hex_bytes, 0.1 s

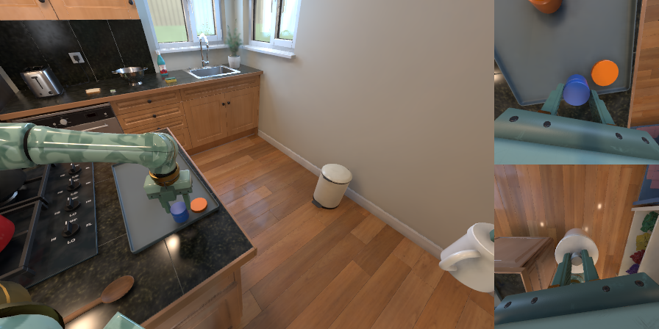R 399 260 140, 0 100 0, 75 -1 -66, 20. L -208 446 348, 0 100 0, 98 0 22, 47. Base. Head 21 39. Camera 508, 0 63 78, 100 0 0

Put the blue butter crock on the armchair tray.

800800800800800800FFF8098017A7800800800A96800800800800800
